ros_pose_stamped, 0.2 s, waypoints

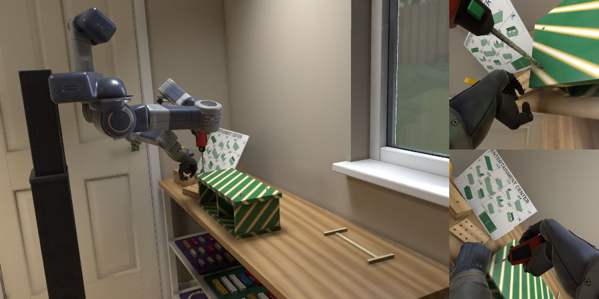R 460 167 1074, 13 -2 -99, 89 44 11, 33, tips -6 22 121, 22 65 124, 6 75 126, -12 80 121, -27 68 109. L 415 215 874, -4 18 -98, -86 -50 -6, 8, tips 18 -30 107, 18 -64 108, 6 -43 74, -10 -40 66, -22 -39 59. Base. Camera -62 -1394 1330, 37 91 -20, 92 -39 -6
right_pose: {position: {x: 0.4596, y: 0.1667, z: 1.0742}, orientation: {x: 0.530, y: 0.845, z: 0.024, w: 0.062}}
right_gripper: {position: 0.0330}
right_thumb: {thumb_x: -0.0060, thumb_y: 0.0220, thumb_z: 0.1209}
right_index: {index_x: 0.0220, index_y: 0.0649, index_z: 0.1243}
right_middle: {middle_x: 0.0065, middle_y: 0.0751, middle_z: 0.1257}
right_ring: {ring_x: -0.0124, ring_y: 0.0799, ring_z: 0.1215}
right_little: {little_x: -0.0275, little_y: 0.0677, little_z: 0.1094}
left_pose: {position: {x: 0.4146, y: 0.2145, z: 0.8739}, orientation: {x: -0.864, y: 0.494, z: 0.060, w: 0.070}}
left_gripper: {position: 0.0084}
left_thumb: {thumb_x: 0.0178, thumb_y: -0.0301, thumb_z: 0.1068}
left_index: {index_x: 0.0177, index_y: -0.0636, index_z: 0.1080}
left_middle: {middle_x: 0.0064, middle_y: -0.0434, middle_z: 0.0742}
left_ring: {ring_x: -0.0099, ring_y: -0.0404, ring_z: 0.0660}
left_little: {little_x: -0.0217, little_y: -0.0392, little_z: 0.0593}
base: {forward: 0.0000, left: 0.0000, turn_left: 0.000}

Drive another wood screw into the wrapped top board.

right_pose: {position: {x: 0.4593, y: 0.1660, z: 1.0665}, orientation: {x: 0.533, y: 0.844, z: 0.019, w: 0.058}}
right_gripper: {position: 0.0183}
right_thumb: {thumb_x: 0.0070, thumb_y: 0.0470, thumb_z: 0.1169}
right_index: {index_x: 0.0218, index_y: 0.0569, index_z: 0.1223}
right_middle: {middle_x: 0.0054, middle_y: 0.0643, middle_z: 0.1230}
right_ring: {ring_x: -0.0120, ring_y: 0.0754, ring_z: 0.1209}
right_little: {little_x: -0.0273, little_y: 0.0684, little_z: 0.1094}
left_pose: {position: {x: 0.4150, y: 0.2145, z: 0.8737}, orientation: {x: -0.864, y: 0.494, z: 0.060, w: 0.070}}
left_gripper: {position: 0.0082}
left_thumb: {thumb_x: 0.0175, thumb_y: -0.0297, thumb_z: 0.1068}
left_index: {index_x: 0.0177, index_y: -0.0632, index_z: 0.1079}
left_middle: {middle_x: 0.0064, middle_y: -0.0442, middle_z: 0.0736}
left_ring: {ring_x: -0.0099, ring_y: -0.0402, ring_z: 0.0654}
left_little: {little_x: -0.0214, little_y: -0.0390, little_z: 0.0587}
